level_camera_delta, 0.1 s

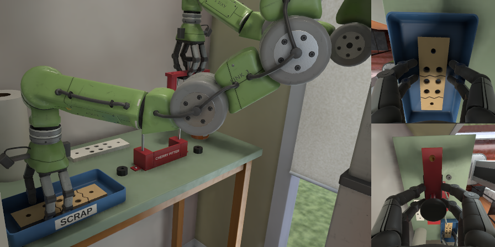R 20 184 1048, 0 100 0, 70 0 -71, 26, tips 18 -21 145, 18 21 145, -18 21 146, -18 -21 145. L -274 411 596, -4 100 -4, -70 0 71, 63, tips 18 39 146, 18 -40 147, -18 -40 146, -18 39 146. Base. Camera 1246, 2 33 94, 100 -6 0

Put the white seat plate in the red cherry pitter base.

R500500500500500500485t500530485i500456472m500455472r500543473 L501487502500500500501i500500500m500500500r500500500 B500500500
